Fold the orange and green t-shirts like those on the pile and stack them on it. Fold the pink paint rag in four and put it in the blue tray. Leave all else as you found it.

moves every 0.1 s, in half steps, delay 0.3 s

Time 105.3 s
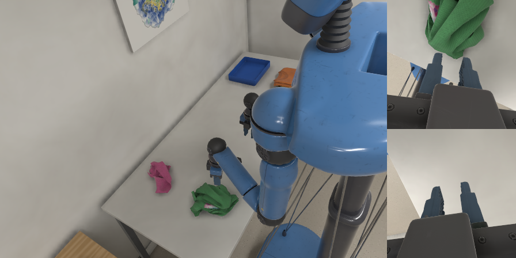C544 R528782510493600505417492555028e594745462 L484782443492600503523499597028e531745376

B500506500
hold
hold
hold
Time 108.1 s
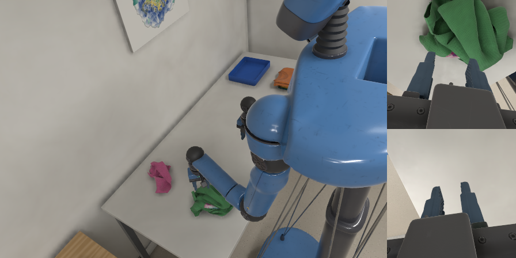C544 R525782505493600504417492555028e592745458 L464793446498600503600502504047e517742384

L486508505498532500500
L486508505498532500500
L485510507498534500500
L483508507498534500500
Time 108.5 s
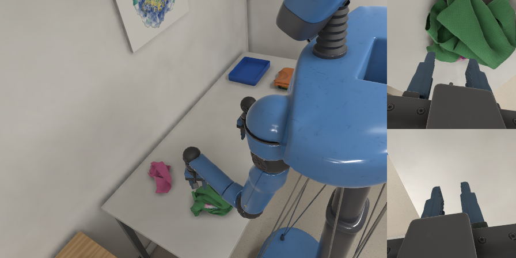C544 R525782505493600504417492555028e592745458 L461795447499600502598501478047e514741387

L486508505498532500500
L486508505500532500500
L485508507500532500500
L485508507498530500500
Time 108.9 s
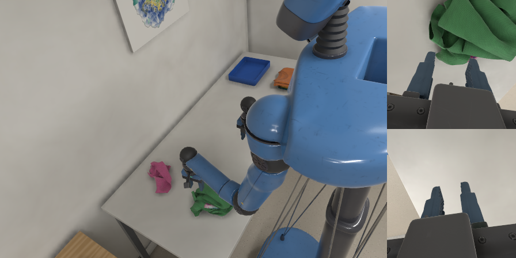C544 R525782505493600504417492555028e592745458 L457797449500600501589500454047e511740390

L492504503498520500500
hold
hold
hold
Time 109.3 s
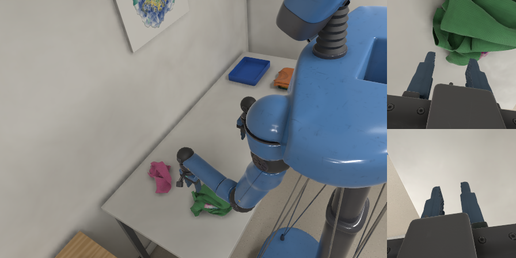C544 R525782505493600504417492555028e592745458 L454799450500600500576500435047e509739392

hold
hold
L502500498
hold
L500498500
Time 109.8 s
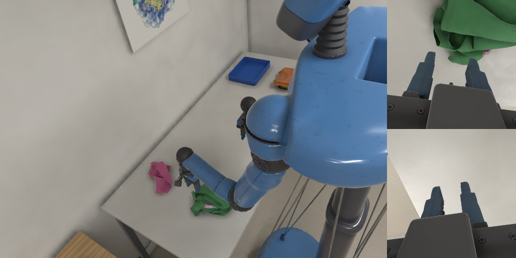C544 R525782505493600504417492555028e592745458 L454799450500600500575500434047e509739392

hold
hold
L492520503500504500500
L483540509500510500500
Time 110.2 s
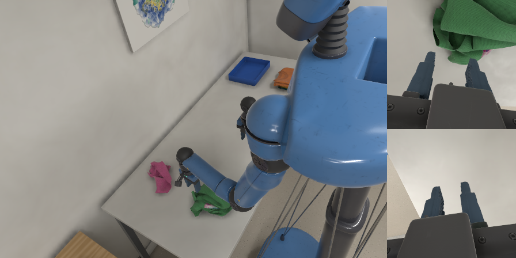C544 R525782505493600504417492555028e592745458 L454798450500600500575500434047e509739392

L481546511500512500500
L483542511502510500500
L490536505
L496532502500502502500
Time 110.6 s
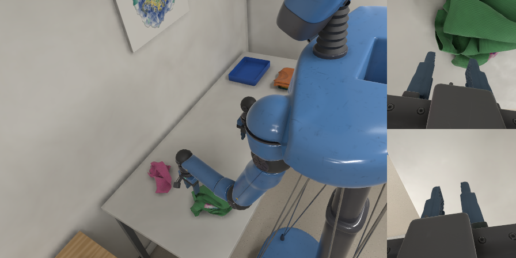C544 R525782505493600504417492555028e592745458 L452806451500600499571499429047e506738394

L500530500
L502528498
L500528500
L500528500
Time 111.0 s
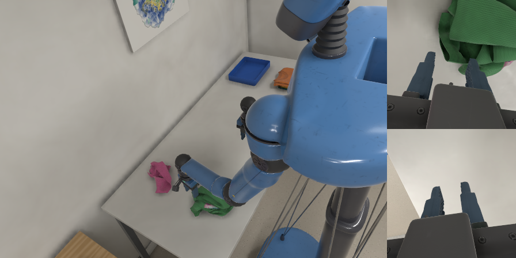C544 R525782505493600504417492555028e592745458 L450813452500600500569500428047e504736396

L500516500
hold
hold
hold
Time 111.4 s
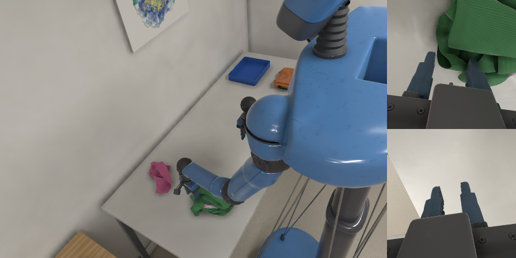C544 R525782505493600504417492555028e592745458 L450819452500600500569500428047e503736397

hold
hold
hold
hold
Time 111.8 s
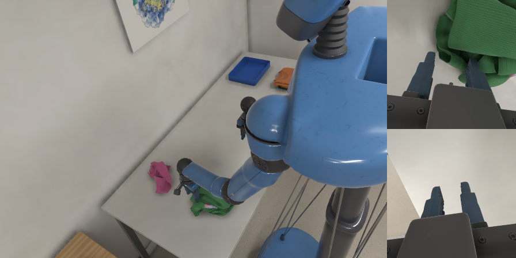C544 R525782505493600504417492555028e592745458 L450819452500600500569500428047e503736397

L502500498500500500460
L504500496500500500460
L504500494500500500460
L504500496500500500460
L504500496500500500473
L504500496
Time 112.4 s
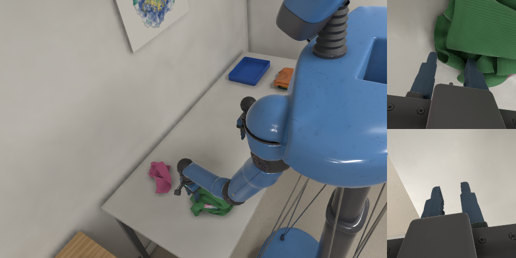C544 R525782505493600504417492555028e592745458 L451819451500600500569500428028e504736397

hold
L500500498
hold
hold
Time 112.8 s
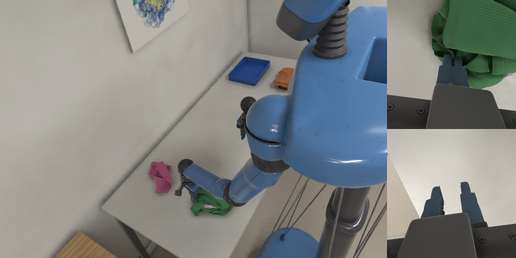C544 R525782505493600504417492555028e592745458 L452819451500600500569500428002e505737396

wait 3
R502496504494512502538 L502456502504498502500
R501494510488524503500 L504414504506494506500
R501494512488528505500 L506400506505494508500
R503494512488530505500 L506400506505494508500
R501494512486530505500 L506400504506494506500
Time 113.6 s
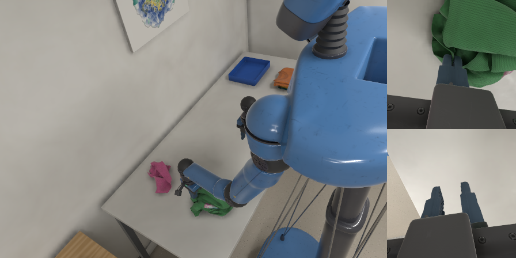C544 R525782506492600502420493560028e590745459 L452812451498600502570503429002e508739393

R499494512486528505500 L504400506506494506500
R499494512487526507500 L505402512507494509500
R499494512489524509500 L507402519511494513500
R497494512491522511500 L508402525515494517500
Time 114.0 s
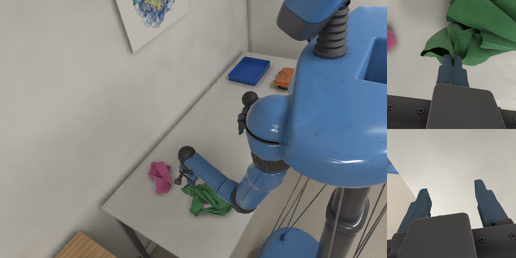C544 R525781509488599493436497577066e588745461 L453790452492599506573510432002e512740390

R495494510493520514500 L510402529517494519500
R497494508495520516500 L510404531517496519500
R497494510495520518500 L508404533517496519500
R495496510493518515500 L507404535517496519500
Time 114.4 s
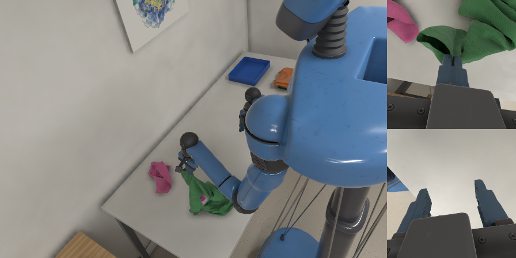C544 R524780511479597488451500587066e588745461 L454769457480597515574525437002e513740390

R493496510493518515500 L510404533517496519500
R495494510493520515500 L510404533517496519500
R495494510493520515500 L510404533517496519500
R495494508495516518500 L511406539519498517500
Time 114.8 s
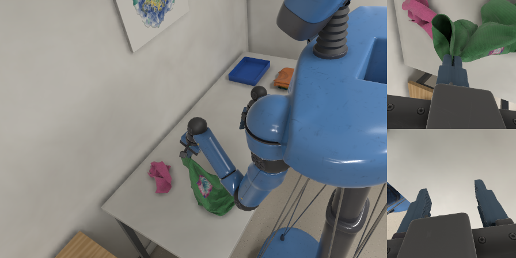C544 R523778513465593488465499594066e590745458 L456747464466590526571543444002e514739395

R494492506496512520500 L512408547521500518500
R494490506497510518500 L514410551521502516500
R494490506497510518500 L514410553521502514500
R492490505498510520500 L514412553521502512500
